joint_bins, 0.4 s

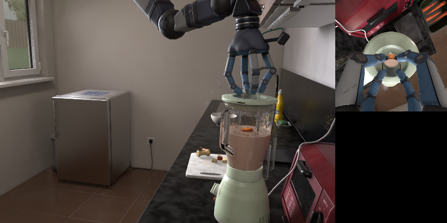R joints 83 43 70 0 -107 135, 68 -541 1178, 1 -12 -99, -79 61 -8, 39, tips 0 -27 146, 29 0 146, 0 27 146, -27 0 146. Torso joints 650. Base. Camera -566 -1031 1271, 59 78 -20, 80 -60 1

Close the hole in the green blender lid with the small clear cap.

128 148 90 128 125 128 41 128 128 128 128 128 128 128 128 128 128 128 128 128 128 128 128
